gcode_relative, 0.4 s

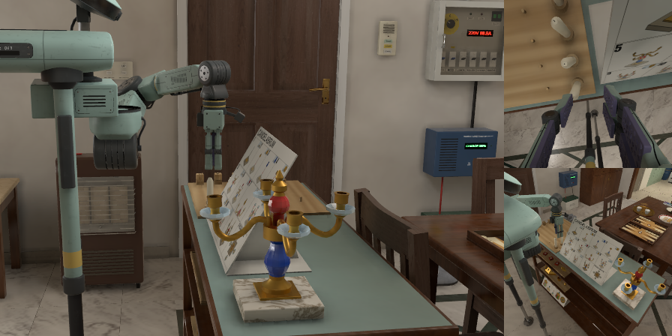R 497 35 163, 0 -1 -100, -29 -96 1, 43. Base. Camera 107 -1664 515, 28 94 -21, 96 -28 2

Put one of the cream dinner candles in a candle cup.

G91 G1 X-4.2 Y25.4 Z-8.0 A0.0 B0.0 C0.3 S43.3
